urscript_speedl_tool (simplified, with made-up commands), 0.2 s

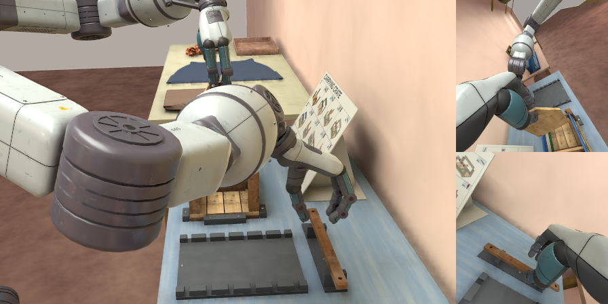R 166 510 912, 6 100 0, 100 -6 5, 34, tips 22 31 153, 30 85 155, 5 85 154. L -34 305 1147, 6 100 -5, -23 6 97, 1, tips 22 -45 153, 30 -67 155, 6 -68 154. Base. Camera 623, -1 38 92, 100 3 0

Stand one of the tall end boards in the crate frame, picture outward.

right: speedl(in_tool([-0.144, 0.042, 0.065, 0.00, 0.00, 0.00]), a=5)
right: rq_move(183)
right: set_thumb([0.000, 0.000, 0.000])
right: set_index([0.000, 0.000, 0.000])
right: set_middle([0.000, 0.000, 0.000])
left: speedl(in_tool([0.030, -0.151, 0.010, 0.01, 0.04, 0.63]), a=5)
left: rq_move(255)
left: set_thumb([0.000, 0.000, 0.000])
left: set_index([0.000, 0.000, 0.000])
left: set_middle([0.000, 0.000, 0.000])
set_base([0.000, 0.000, 0.00])
